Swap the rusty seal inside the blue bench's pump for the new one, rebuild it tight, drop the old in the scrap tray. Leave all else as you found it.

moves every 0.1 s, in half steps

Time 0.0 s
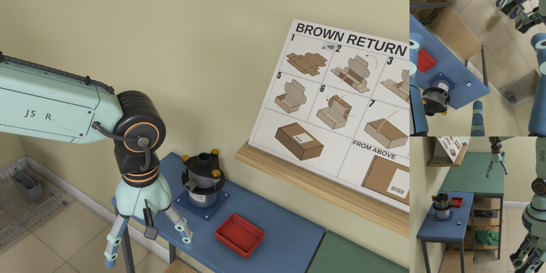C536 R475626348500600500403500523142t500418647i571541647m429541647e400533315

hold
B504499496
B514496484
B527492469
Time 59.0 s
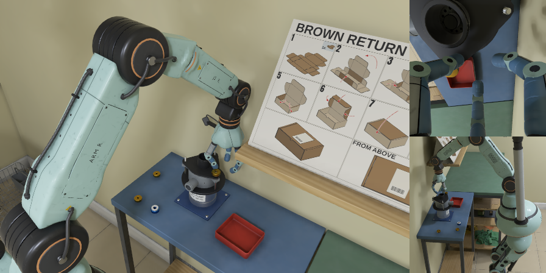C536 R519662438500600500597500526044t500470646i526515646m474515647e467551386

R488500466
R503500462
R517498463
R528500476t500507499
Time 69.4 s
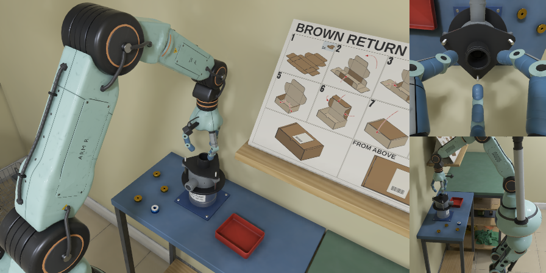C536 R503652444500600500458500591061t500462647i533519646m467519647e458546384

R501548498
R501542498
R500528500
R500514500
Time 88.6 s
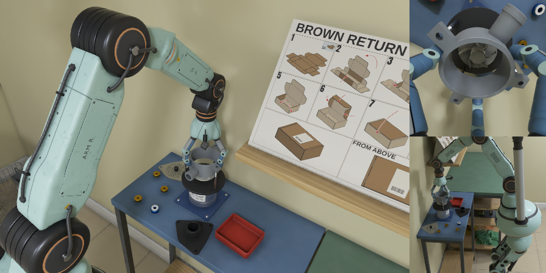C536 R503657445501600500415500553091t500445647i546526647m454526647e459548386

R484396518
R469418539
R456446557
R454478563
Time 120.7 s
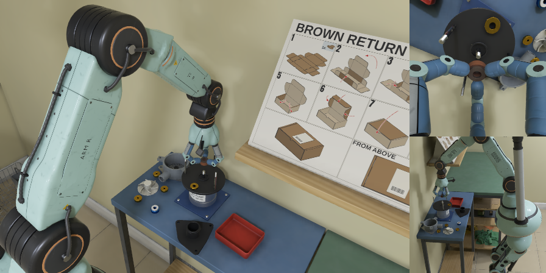C536 R503662442504600506422499562022t500480632i516510632m484508632e458546383

R501490454518524499500
R502498437524530498500
R506508428527532500500
R509518423529534501500
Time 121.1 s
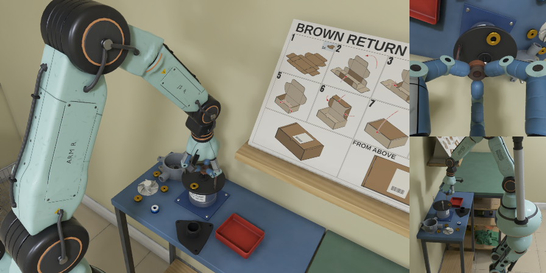C536 R504661430508597522437488577021t500480632i516509633m485508632e454540372

R519530423526534502500
R526536427525534503500
R536546430522536507500
R552560426520540507500
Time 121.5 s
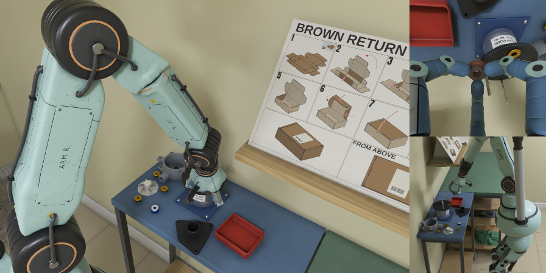C536 R509669413513592537460471587021t500480632i516509633m485508632e457540367

R567570432516542509500
R575576446511540513500i493495495m506497496
R574578460504536515500t500506497i492494494m507496495
R572574473497532518500t500506496m508495494
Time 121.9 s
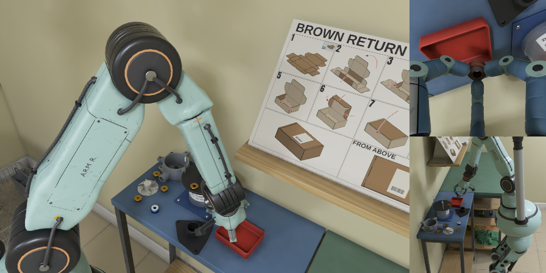C536 R524686400515591539490462592021t500480632i516509633m485508632e478550368

R558558485497524515500
R539540494496516509500
R520520497496510505500i491494494
R507506500t500505497i493495495m506496496
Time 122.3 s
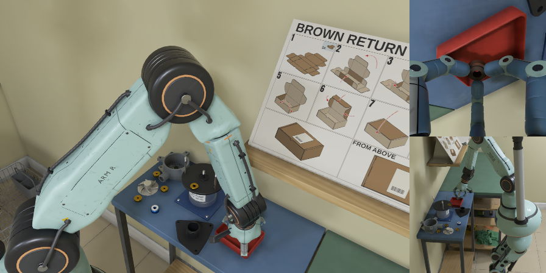C536 R533696398513593535506464593021t500480632i516509633m485508632e488558369

Rt500504498i494496496m505497497
R500500500
hold
hold
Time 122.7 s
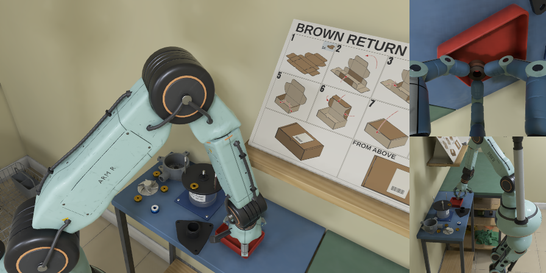C536 R534696398513593535506464593021t500480632i516509633m485508632e488558369

Rt500502499i497498498m502499499
Rt500500499i499500500m501500500
R500498500t500498500i502501500m498501500
Rt500495500i504502500m496502500
Rt500491501i509505500m490506500
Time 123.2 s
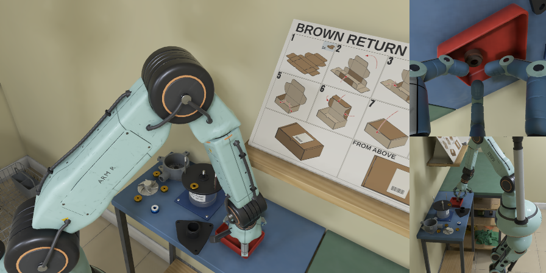C536 R534695398513593535506464593025t500478632i518509633m484509632e488558369

Ri508505500
Rt500496500
Rt500499500
hold
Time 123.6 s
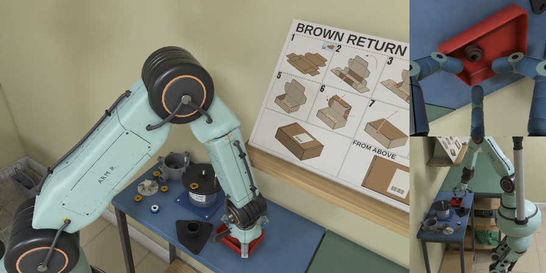C536 R534695398513593535506464593042t500471632i525514633m475514632e488558369

hold
R494494501500498500500
R486486499501494498500
R467472498502488497500
R445458497502480494500
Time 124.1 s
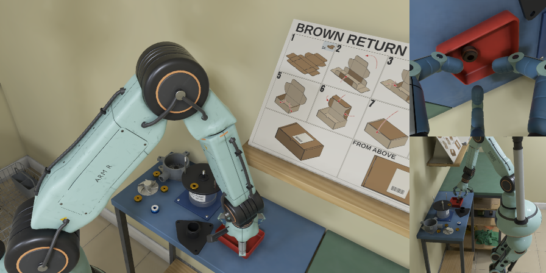C536 R531693398513592536503463593042t500471633i525514633m475514632e485555368

R427452501499472494500
R415458512497466498500
R421470517494468501500
R441486516493474502500
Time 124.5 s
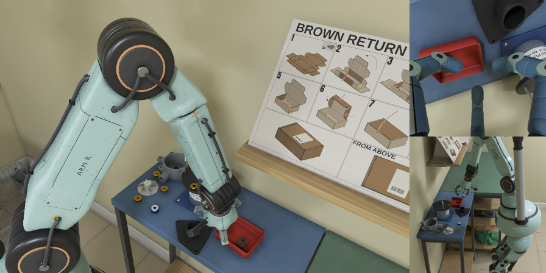C536 R513683399507593537479465592042t500471633i525514633m475514632e472546367

R454494519492478501500
R452498522492478501500
R438502531489472502500
R420506541484464501500
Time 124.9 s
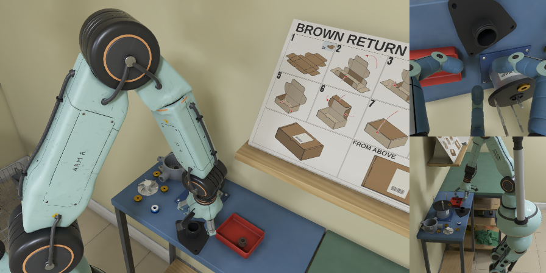C536 R501682405500595531463471588042t500471633i525514633m475514632e466544370

R408514551480458500500
R407520559478456499500
R415524559478458496500
R424528553482462494500
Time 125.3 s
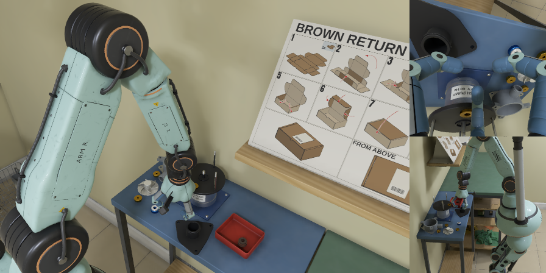C536 R482686417495599514436486575042t500471633i525514633m475514632e459545381

R440524545486468495500
R458518534491478496500
R466516530492482494500
R463520530492480494500
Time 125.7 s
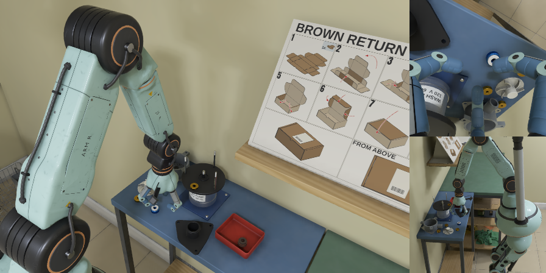C536 R471691425497600505422495562042t500471633i525514633m475514632e456549390

R464520533492482494500
R471518526494486495500
R481512516497490498500
hold
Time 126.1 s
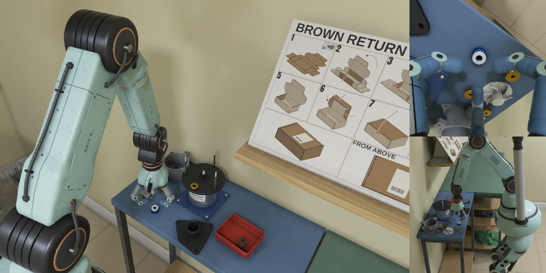C536 R465695431500600500415500553042t500471633i525514633m475514632e452552397

hold
hold
R500510500
R500522497
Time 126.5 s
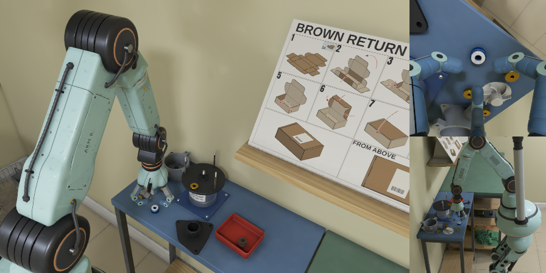C536 R464695431500600500415500553042t500471633i525514633m475514632e453553398

R501538496
R500548497
R500540497
R498526499
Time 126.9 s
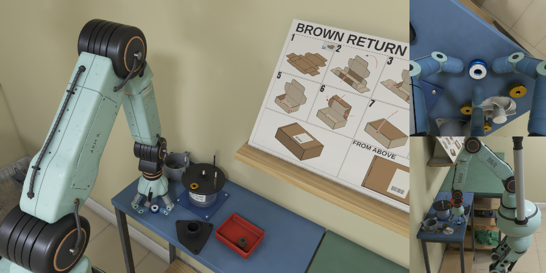C536 R464704430500600500415500553042t500471633i525514633m475514632e455558404

R500514500
hold
hold
hold
Rt500507500i495498500m504498500
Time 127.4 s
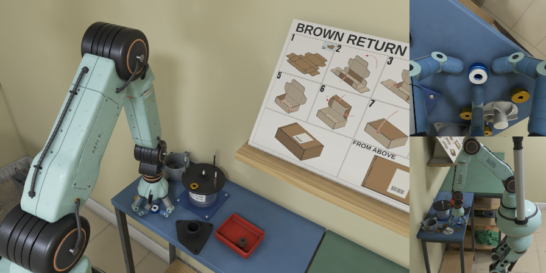C536 R464706430500600500415500553042t500471633i525514633m475514632e456560405

hold
hold
Rt500503500i496497500m504498500
Rt500502500i496497500m504498500
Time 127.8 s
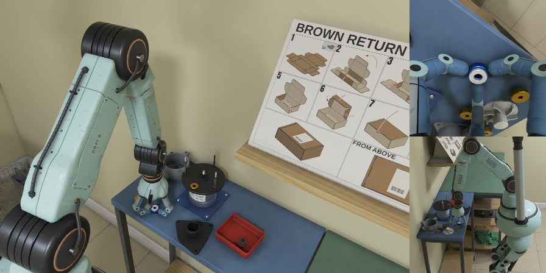C536 R464706430500600500415500553030t500478633i520511633m480512632e456560405

Rt500502500i496497500m504498500
Rt500503500i495498500m504498500
Rt500503500i495498500m504498500
Rt500500499i498499498m502499499
Rt500502497i494496495m505497496
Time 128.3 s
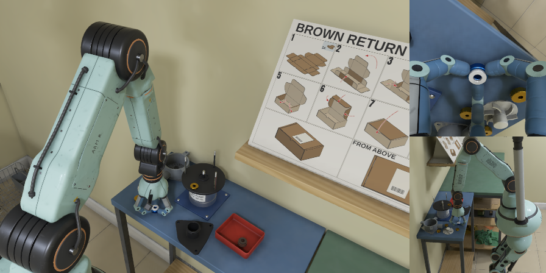C536 R464706430500600500415500553024t500480633i517510634m482510633e456560405

Rt500505496i491494493m509495494
Rt500506496m509495494
R500492500
R500478500i491496495
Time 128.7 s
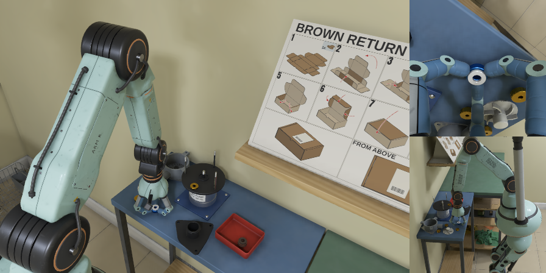C536 R464705430500600500415500553022t500480631i516508632m484509631e456559404

R498452499
R498424499
R500396497
R501380498
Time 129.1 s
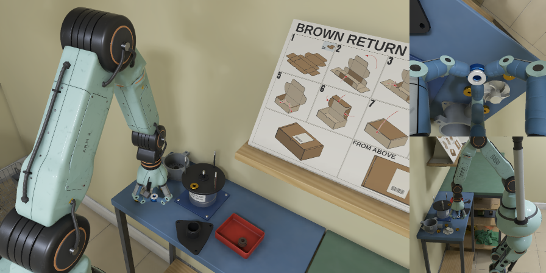C536 R464690430500600500415500553022t500480631i516509632m483509631e451549393

R514374505
R533380512
R561402522
R591432535
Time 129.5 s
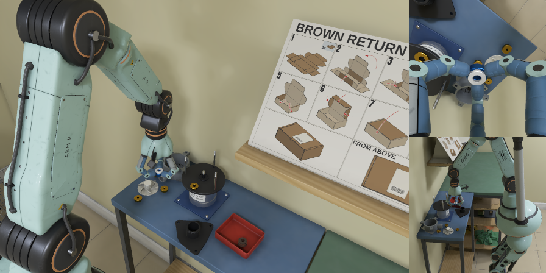C536 R471664432500600501415500553022t500480631i516509632m483509631e446539376

R613460543
R620480546
R608498539
R586514531
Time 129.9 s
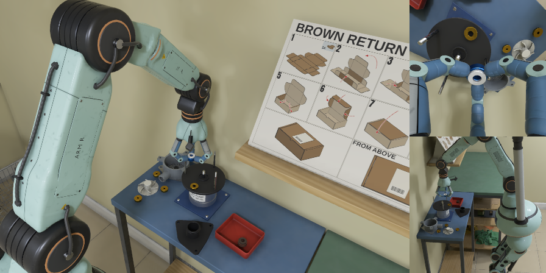C536 R496659441499600500415499553022t500480631i516509632m483509631e455545383

R556534521
R529556511
R509558504
R500542500
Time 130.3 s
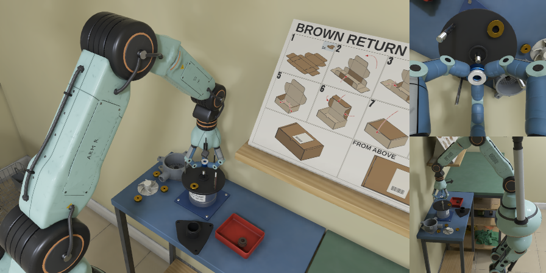C536 R504669444500600500415500553022t500480631i516509632m483509631e462551390

R498524499t500504498i493496496m506496496
R500510500t500503499i494497497m505497497
hold
hold
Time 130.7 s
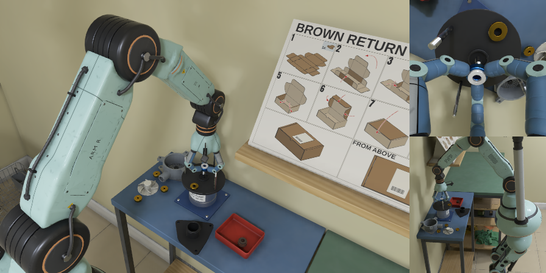C536 R504672444500600500415500553023t500480632i516509632m483509631e463552391

hold
R500502500
R498504499
R497508500
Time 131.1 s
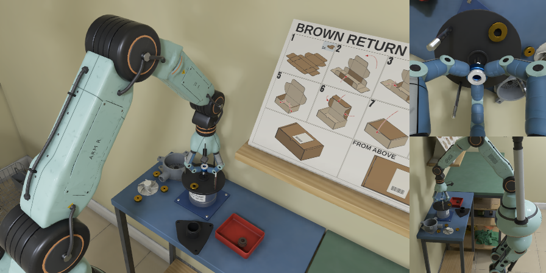C536 R503673444500600500415500553023t500480632i516509632m483509631e463552391

R499510502
R500512500
R500512500
R500512500
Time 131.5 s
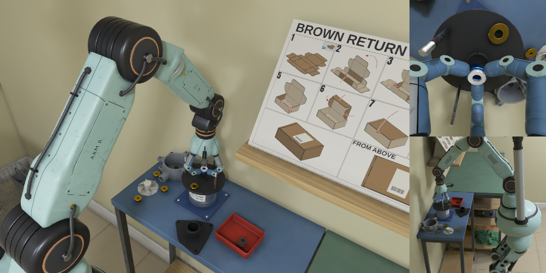C536 R503675444500600500415500553023t500480632i516509632m483509631e464553392

R500510500
R500510500
R500510500
R500512500
